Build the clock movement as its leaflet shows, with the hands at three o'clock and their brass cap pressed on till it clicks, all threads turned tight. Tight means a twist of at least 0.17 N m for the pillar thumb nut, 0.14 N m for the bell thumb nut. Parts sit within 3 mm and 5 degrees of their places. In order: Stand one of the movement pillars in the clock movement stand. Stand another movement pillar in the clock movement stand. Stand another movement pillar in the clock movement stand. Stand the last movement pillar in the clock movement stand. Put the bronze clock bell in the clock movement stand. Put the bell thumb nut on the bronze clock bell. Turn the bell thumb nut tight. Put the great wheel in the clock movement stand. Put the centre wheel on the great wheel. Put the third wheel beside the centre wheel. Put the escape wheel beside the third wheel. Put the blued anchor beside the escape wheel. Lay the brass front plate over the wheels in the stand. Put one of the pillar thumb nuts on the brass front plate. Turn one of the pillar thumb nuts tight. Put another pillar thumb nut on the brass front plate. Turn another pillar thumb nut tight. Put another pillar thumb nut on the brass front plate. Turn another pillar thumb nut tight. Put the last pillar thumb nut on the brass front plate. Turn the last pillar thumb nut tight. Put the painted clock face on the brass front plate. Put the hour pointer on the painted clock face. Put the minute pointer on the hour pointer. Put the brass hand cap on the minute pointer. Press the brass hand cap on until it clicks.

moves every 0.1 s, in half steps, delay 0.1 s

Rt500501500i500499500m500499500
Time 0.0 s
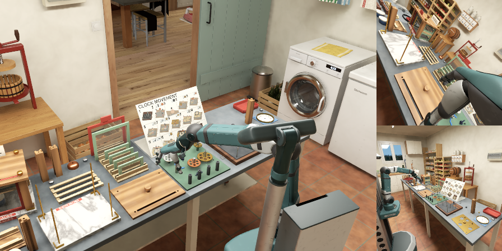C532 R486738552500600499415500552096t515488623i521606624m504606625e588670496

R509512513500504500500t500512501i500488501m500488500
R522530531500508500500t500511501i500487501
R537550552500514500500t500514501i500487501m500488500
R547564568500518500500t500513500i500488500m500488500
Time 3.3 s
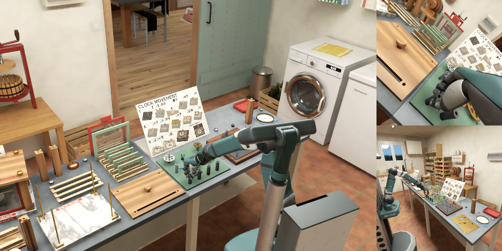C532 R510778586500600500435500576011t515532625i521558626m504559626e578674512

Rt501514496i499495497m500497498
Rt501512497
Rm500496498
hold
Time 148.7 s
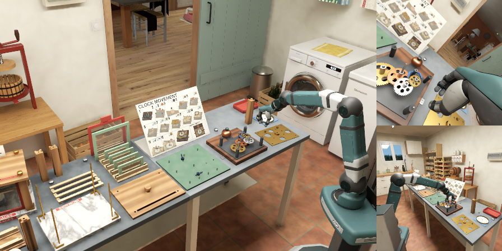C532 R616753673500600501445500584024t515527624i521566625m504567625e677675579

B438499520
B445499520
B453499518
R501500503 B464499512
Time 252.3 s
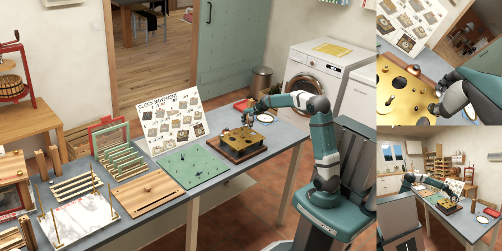C532 R593764686499600501456499590040t515522624i521573626m502582626e646678588

R498486497i500495499
R500492500
Rt500503500i500498500m500498500
Rt499494501i500503501m500496501
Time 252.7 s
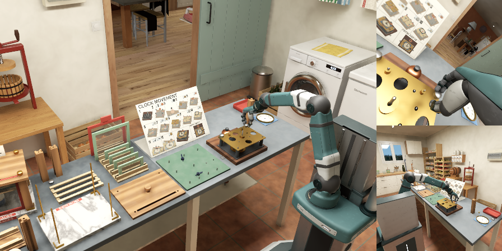C532 R593762685500600499455501589027t516529623i521567625m504575625e646678587

R500500504
R500500519t499495501m500499500
R499498529502502499500t500498501m500498500
R500498533t500499500
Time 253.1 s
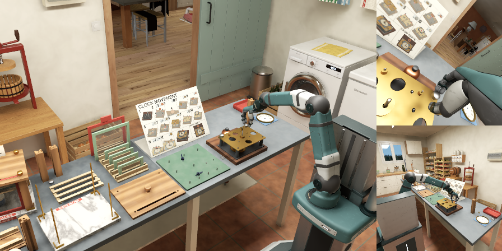C532 R593762687501600499456501590032t515524624i521570626m504572625e646678588

R501504528
R501520516501502502500
R502530506
R502522499
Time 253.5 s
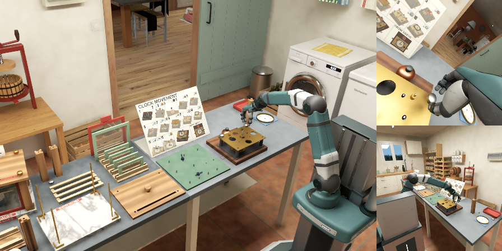C532 R593764692500600500457500590032t515523624i521570626m504571625e645680592

hold
R500500500
hold
R508498505500502500500
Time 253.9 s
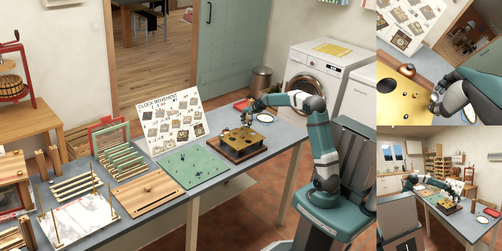C532 R593766692500600500457500590032t515523624i521570626m504571625e644681593

R529496512500506500500
R534496523500506500500
R512498533
R481500529500498500500
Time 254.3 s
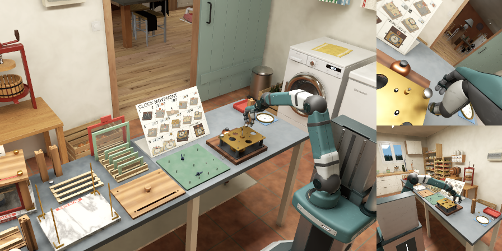C532 R598765695500600500460500592032t515523624i521570626m504571625e646681594

R462502508500494500500
R456500487500492500500
R451498479500490500500
R452502474500492500500t507501501
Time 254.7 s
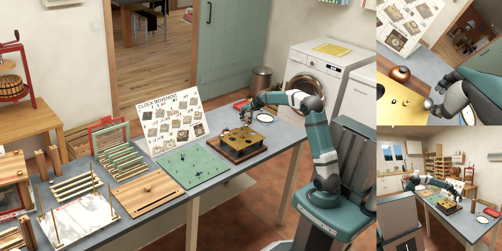C532 R591764696501600500456500590034t506522623i521570626m504571625e643683597

R471506459501494502500t510505501
R494508449t511508501
R516500447t506503500
R530498462500502500500t502500500
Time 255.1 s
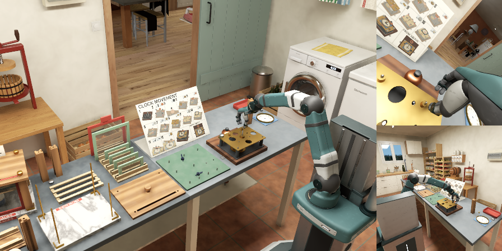C532 R587765688500600500452500588031t515524624i521570626m504571625e642681593

R542500492499506498500
R550500516499510498500t498499500
R568502528497514499500m497496499
R573502541498514501500m494494499
